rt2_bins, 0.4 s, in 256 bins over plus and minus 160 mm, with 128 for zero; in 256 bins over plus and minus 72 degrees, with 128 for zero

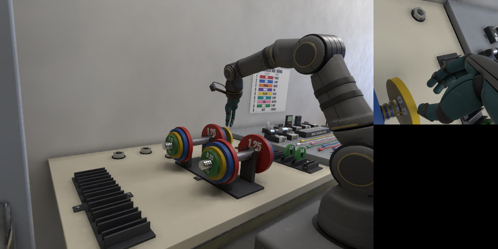R 544 -94 153, -7 21 -98, 52 -83 -22, 25, tips 13 20 104, 20 58 105, 5 59 105. Base. Camera -78 557 301, 80 -57 -18, -57 -82 4

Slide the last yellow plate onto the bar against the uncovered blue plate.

0 128 127 108 152 123 178 161 128 127 128 128 128 128 128 128 128 128 128 128
